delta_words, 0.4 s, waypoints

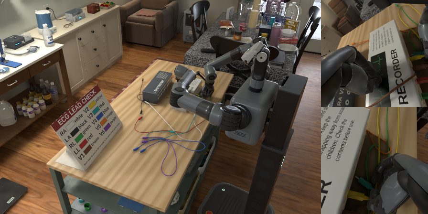R 296 1113 1722, -41 89 -19, 58 42 70, 4, tips 18 32 106, 25 60 109, 6 44 74, -13 40 66. L 149 1029 1696, 1 100 0, -6 0 -100, 0, tips 14 -44 122, 24 -49 124, 6 -51 124, -13 -52 121. Base. Camera 1129, 0 57 82, 100 0 0

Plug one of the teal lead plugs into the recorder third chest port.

R down 4 near 1 tipaway 3 cw 3 tipright 1 close 1t500502500i500497499m500500500r500501498 L left 1 down 16 near 1 tipnear 1t505484494i499510496m500506498r500500500
